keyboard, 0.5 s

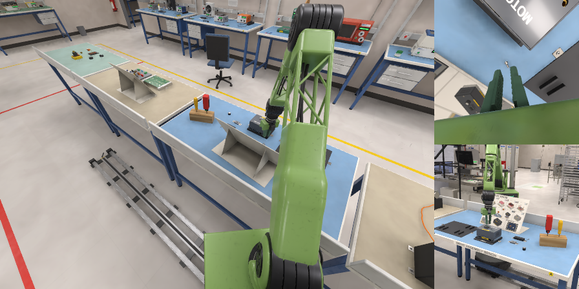R 334 789 800, 0 100 0, 95 0 30, 16. Base. Camera 852, 0 74 68, 100 0 0

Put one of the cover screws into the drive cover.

> f39
